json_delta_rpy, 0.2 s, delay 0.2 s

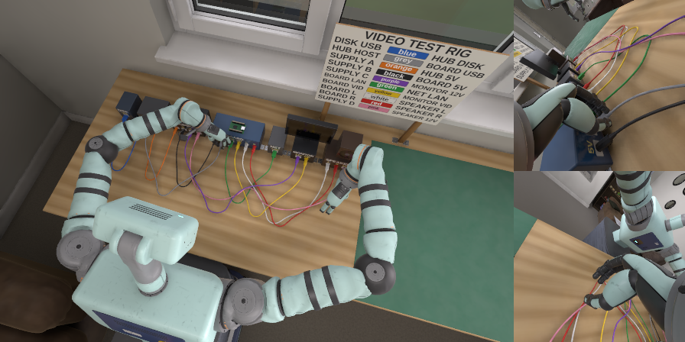R 472 -401 902, 0 0 -100, -84 53 0, 30, tips 13 18 104, 20 60 105, 6 61 105. L 631 28 796, -1 -4 -100, -1 100 -4, 9, tips 13 -27 104, 21 -45 105, 6 -51 105. Base. Camera 174 -251 1792, 36 11 -93, 26 -96 -1

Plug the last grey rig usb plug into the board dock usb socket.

{"right": {"position": {"x": -0.3, "y": 0.0, "z": 0.1}}, "left": {"position": {"x": 2.9, "y": -0.5, "z": 0.6}, "grip": 0.00}}
